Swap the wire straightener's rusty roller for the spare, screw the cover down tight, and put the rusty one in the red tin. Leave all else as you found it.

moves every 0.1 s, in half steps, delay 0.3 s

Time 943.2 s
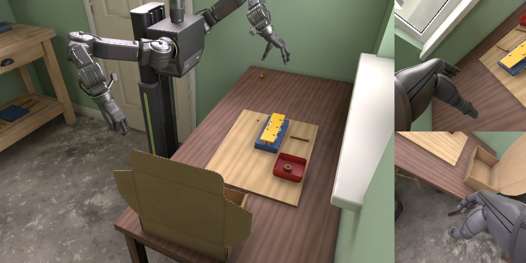C537 R425652461480593530573534441043t513511604i520567605m505567605r492534556l482533550e385602529 L581633553500600500411500545081t513510603i518411604m503410605r489410602l476412586e565576639

R468512501510494507500
hold
hold
R500498504
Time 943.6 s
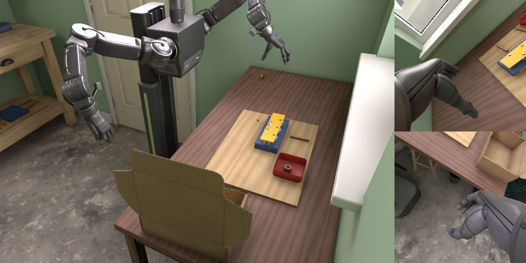C537 R410657461469585542574549454043t513511604i520567605m505567605r492534556l482533550e391594523 L581633553500600500411500545081t513510603i518411604m503410605r489410602l476412586e565576639

L498498508503500499500
L491494538510500494500e483478516
L482488574522498489500e463454532
L473482603528498485500e444434543
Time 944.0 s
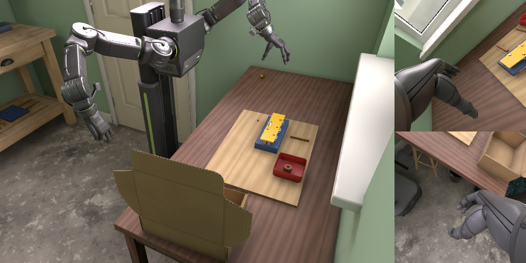C537 R410657461468585542573550455043t513511604i520567605m505567605r492534556l482533550e391593522 L581633553500600500411500545081t513510603i518411604m503410605r489410602l476412586e565576639

L470480613532498485500e442438546
L472480614532498485500e437440546
L475482613535498485500e437448543
L475484611535496485500e441456544
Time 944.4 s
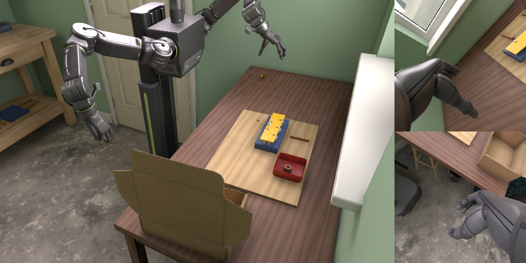C537 R410657461468585542573550455043t513511604i520567605m505567605r492534556l482533550e391593522 L578631565506599512410500545081t513510603i518411604m503410605r489410602l476412586e560570644

L474484606532496485500e450468544
L481488576523498490500
hold
L497498514
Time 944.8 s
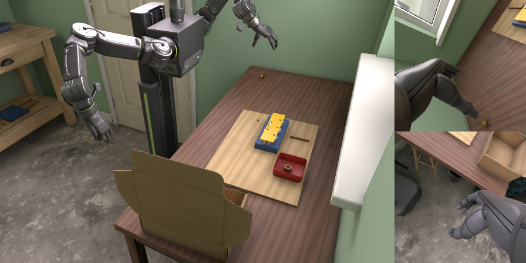C537 R410657461468585542573550455043t513511604i520567605m505567605r492534556l482533550e391593522 L574628587516593533410501543081t513510603i518411604m503410605r489410602l476412586e547559654

hold
hold
hold
hold
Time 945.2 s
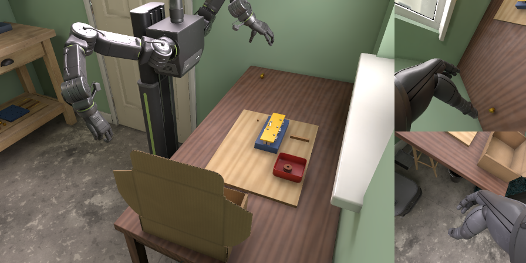C537 R410657461468585542573550455043t513511604i520567605m505567605r492534556l482533550e391593522 L572627592518591538410500543081t513510603i518411604m503410605r489410602l476412586e545558657

L500500504
L500500504
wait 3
B500494500
B500484500
B500471500
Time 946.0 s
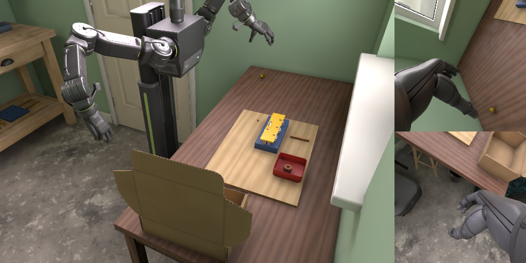C537 R410657461468585542573550455043t513511604i520567605m505567605r492534556l482533550e391593522 L572627593518591538410500543081t513510603i518411604m503410605r489410602l476412586e545558657

B500461500
B500452500
B500445500
B500441500
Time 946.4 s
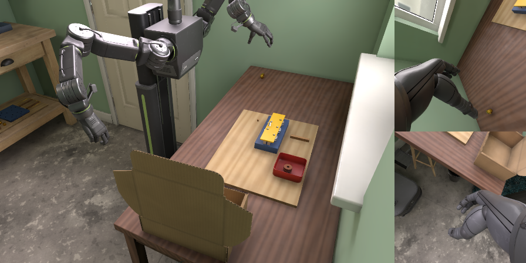C537 R407657455468585542573550454043t513511604i520567605m505567605r492534556l482533550e389593517 L569627587518591538410500543081t513510603i518411604m503410605r489410602l476412586e543558652

B500441500
B500443500
B500447500
B500454500
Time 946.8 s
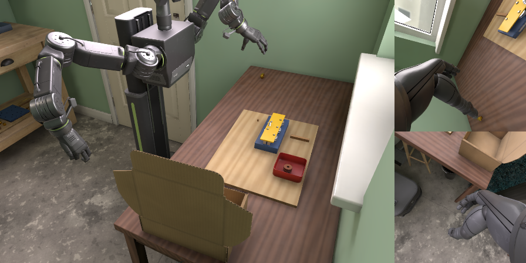C537 R396657434468585542573550455043t513511604i520567605m505567605r492534556l482533550e379593498 L559627565518591538410500543081t513510603i518411604m503410605r489410602l476412586e533558632

B500463500
B500474500
B500486500
hold
